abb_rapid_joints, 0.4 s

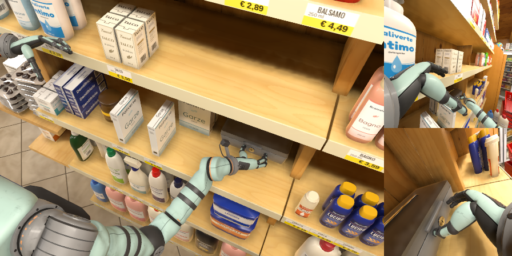R joints 22 16 19 81 -11 -51 129, 596 -492 41, 93 2 -37, -2 -99 -11, 64, tips 11 1 104, 17 78 105, 3 77 105. L joints 60 63 -21 126 -96 46 -130, 362 43 425, -20 -87 -45, -83 39 -40, 81, tips 13 10 103, 18 -89 104, 3 -89 105. Torso joints 374. Camera -47 -558 948, 56 27 -79, 44 -90 0
T_ROB_R: MoveAbsJ [22.1,15.7,19.3,81.4,-10.5,-51.0,129.1], vmax, fine, tool0;
T_ROB_R: g_MoveTo 64.1;
T_ROB_R: Set_thumb [11.2,1.0,104.2];
T_ROB_R: Set_index [17.5,78.2,105.0];
T_ROB_R: Set_middle [3.4,77.3,104.8];
T_ROB_L: MoveAbsJ [59.9,62.6,-21.0,126.3,-96.5,46.1,-130.3], vmax, fine, tool0;
T_ROB_L: g_MoveTo 80.6;
T_ROB_L: Set_thumb [12.7,10.2,103.3];
T_ROB_L: Set_index [17.8,-89.0,104.3];
T_ROB_L: Set_middle [3.4,-89.4,105.3];
Set_torso [373.7];

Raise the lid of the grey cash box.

T_ROB_R: MoveAbsJ [27.4,18.7,19.3,73.0,-2.9,-49.1,126.2], vmax, fine, tool0;
T_ROB_R: g_MoveTo 62.7;
T_ROB_R: Set_thumb [15.8,2.1,104.8];
T_ROB_R: Set_index [17.7,77.6,105.0];
T_ROB_R: Set_middle [3.5,77.7,104.7];
T_ROB_L: MoveAbsJ [60.1,62.1,-21.6,125.4,-96.2,46.2,-131.2], vmax, fine, tool0;
